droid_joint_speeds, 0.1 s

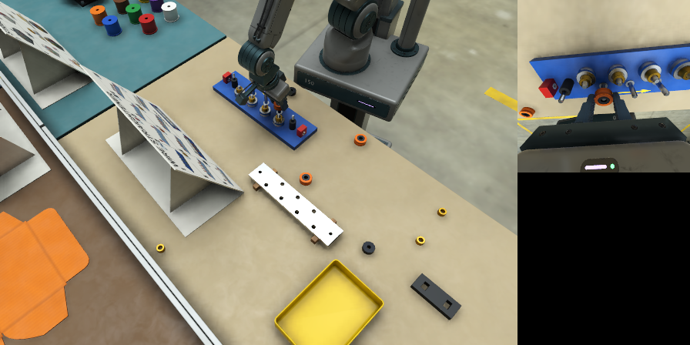R joints 17 19 4 128 -1 53 1, 357 -73 60, -33 9 -94, -24 -97 -1, 33. Torso joints 506. Base. Camera 1035 323 883, -45 -32 -83, -53 85 -4

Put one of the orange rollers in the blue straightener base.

[-0.01, 0.14, -0.01, 0.04, -0.01, -0.18, 0.01, 1.00, 0.000, 0.000, 0.000, 0.00]
